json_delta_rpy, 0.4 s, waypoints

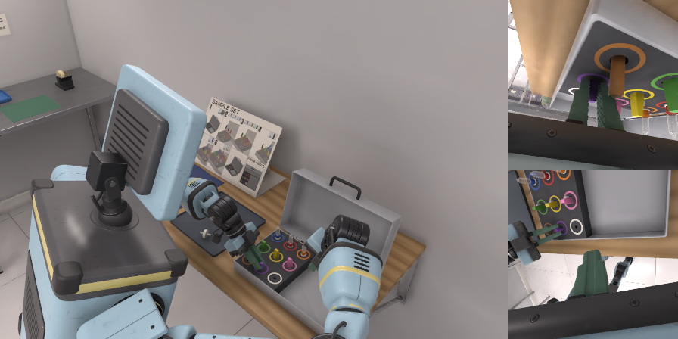R 505 -175 216, -2 45 -89, 28 -85 -44, 0. L 464 29 59, 30 -56 -77, 89 46 1, 12. Base. Camera -18 -733 1022, 43 71 -56, 86 -52 0

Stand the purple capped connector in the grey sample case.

{"right": {"position": {"x": 0.0, "y": 0.1, "z": -0.3}, "rotation": {"roll": 0.0, "pitch": -0.1, "yaw": -0.1}}, "left": {"position": {"x": 0.2, "y": 0.1, "z": 0.1}, "grip": 0.42}, "base": {"forward": -0.2, "left": 0.0, "turn_left": 0.0}}
